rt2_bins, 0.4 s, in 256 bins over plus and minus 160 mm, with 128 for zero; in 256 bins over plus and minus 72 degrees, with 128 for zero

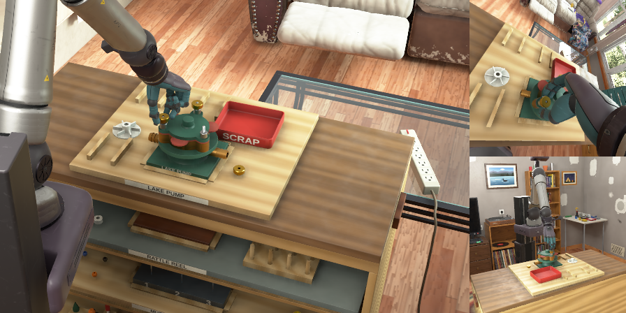R 495 -178 136, -9 5 -99, 86 -50 -10, 30, tips 14 25 124, 23 70 125, 7 69 125, -10 40 66, -21 39 59. Camera -941 -431 1107, 80 5 -60, 9 -100 3

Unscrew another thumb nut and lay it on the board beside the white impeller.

0 127 127 128 128 128 75 177 128 128 128 128 128 128 128 128 128 128 128 128 128 128 128
